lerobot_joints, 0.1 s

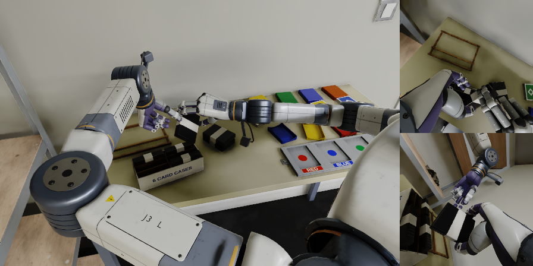R joints 49 40 -59 111 5 -27 31, 632 -41 166, 76 25 -60, 32 66 68, 68, tips 15 5 124, 24 89 125, 7 89 125, -10 43 56, -22 42 51. L joints 96 27 -92 75 101 -67 83, 637 27 188, -32 -65 -69, -77 -24 59, 46, tips 15 -16 124, 24 -77 125, 6 -77 125, -10 -40 66, -21 -39 59. Torso joints 683. Base. Camera 69 378 671, 60 -49 -63, -65 -76 -3
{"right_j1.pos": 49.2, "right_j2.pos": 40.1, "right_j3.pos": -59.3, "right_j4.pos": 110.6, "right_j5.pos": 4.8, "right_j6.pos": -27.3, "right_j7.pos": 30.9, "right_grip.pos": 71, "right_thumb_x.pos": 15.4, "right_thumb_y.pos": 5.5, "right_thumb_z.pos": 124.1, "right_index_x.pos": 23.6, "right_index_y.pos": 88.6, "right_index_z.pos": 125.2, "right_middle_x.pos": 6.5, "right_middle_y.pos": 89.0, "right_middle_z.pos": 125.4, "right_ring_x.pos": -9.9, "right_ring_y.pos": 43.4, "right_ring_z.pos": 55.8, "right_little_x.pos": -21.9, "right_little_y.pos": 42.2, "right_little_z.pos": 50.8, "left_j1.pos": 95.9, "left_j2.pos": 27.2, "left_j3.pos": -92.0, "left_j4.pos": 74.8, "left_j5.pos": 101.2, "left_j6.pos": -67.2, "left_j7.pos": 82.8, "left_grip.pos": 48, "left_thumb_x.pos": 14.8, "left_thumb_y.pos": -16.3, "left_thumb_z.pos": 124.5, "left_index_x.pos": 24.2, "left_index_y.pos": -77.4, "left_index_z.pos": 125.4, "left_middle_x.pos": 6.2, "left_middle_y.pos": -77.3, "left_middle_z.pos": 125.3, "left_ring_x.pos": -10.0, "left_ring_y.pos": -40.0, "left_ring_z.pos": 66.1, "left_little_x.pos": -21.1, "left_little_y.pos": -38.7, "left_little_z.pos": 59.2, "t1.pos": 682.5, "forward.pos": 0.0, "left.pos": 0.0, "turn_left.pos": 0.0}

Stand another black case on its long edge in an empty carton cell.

{"right_j1.pos": 48.3, "right_j2.pos": 39.6, "right_j3.pos": -58.5, "right_j4.pos": 110.6, "right_j5.pos": 3.4, "right_j6.pos": -27.3, "right_j7.pos": 31.1, "right_grip.pos": 56, "right_thumb_x.pos": 15.9, "right_thumb_y.pos": 21.5, "right_thumb_z.pos": 123.3, "right_index_x.pos": 23.6, "right_index_y.pos": 79.8, "right_index_z.pos": 125.2, "right_middle_x.pos": 6.4, "right_middle_y.pos": 81.4, "right_middle_z.pos": 125.0, "right_ring_x.pos": -10.1, "right_ring_y.pos": 42.8, "right_ring_z.pos": 55.9, "right_little_x.pos": -21.4, "right_little_y.pos": 41.8, "right_little_z.pos": 51.2, "left_j1.pos": 95.7, "left_j2.pos": 27.1, "left_j3.pos": -92.1, "left_j4.pos": 75.1, "left_j5.pos": 100.9, "left_j6.pos": -66.9, "left_j7.pos": 83.1, "left_grip.pos": 48, "left_thumb_x.pos": 15.0, "left_thumb_y.pos": -15.6, "left_thumb_z.pos": 124.5, "left_index_x.pos": 24.2, "left_index_y.pos": -77.5, "left_index_z.pos": 125.4, "left_middle_x.pos": 6.2, "left_middle_y.pos": -77.3, "left_middle_z.pos": 125.3, "left_ring_x.pos": -10.0, "left_ring_y.pos": -40.1, "left_ring_z.pos": 66.0, "left_little_x.pos": -20.7, "left_little_y.pos": -38.8, "left_little_z.pos": 58.7, "t1.pos": 682.6, "forward.pos": 0.0, "left.pos": 0.1, "turn_left.pos": 0.0}
